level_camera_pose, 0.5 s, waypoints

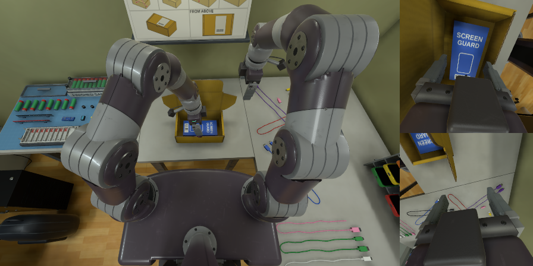R 186 525 477, 0 100 7, -1 -7 100, 94. L -4 663 383, 17 99 1, 1 1 -100, 89. Base. Head 0 63. Camera 1539, 0 89 45, 100 0 0
R546631369500600507499493600094 L499666346517599501501501400089 B500500500 E500500

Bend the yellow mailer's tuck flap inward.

R535631369500600506499494600094 L473653341504600500520499402089 E501499
